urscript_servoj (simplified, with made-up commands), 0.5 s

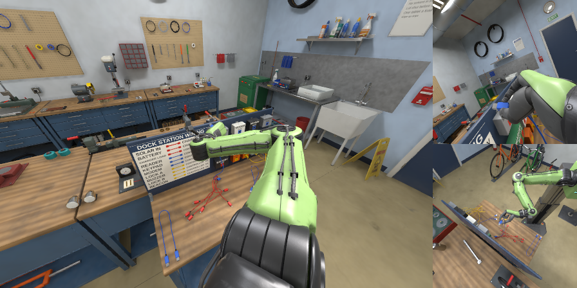R joints -14 86 118 -107 163, 425 -610 468, 64 -66 -39, -56 -75 34, 2, tips 12 35 123, 16 60 124, 7 45 63, -10 43 56. Torso joints 922. Base. Head -60 36. Camera 94 -76 814, 41 -70 -58, -86 -50 0
servoj([-0.2520, 1.5048, 2.0568, -1.8596, 2.8421])
rq_move(249)
set_thumb([0.012, 0.035, 0.123])
set_index([0.016, 0.060, 0.124])
set_middle([0.007, 0.045, 0.063])
set_ring([-0.010, 0.043, 0.056])
set_torso([0.922])
set_base([0.000, 0.000, 0.0000])
set_head([-1.0439, 0.6199])

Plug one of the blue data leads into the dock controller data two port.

servoj([-0.3376, 1.4955, 2.1664, -1.8580, 2.8427])
rq_move(255)
set_thumb([0.016, 0.057, 0.113])
set_index([0.020, 0.036, 0.114])
set_base([0.000, 0.000, -0.0002])
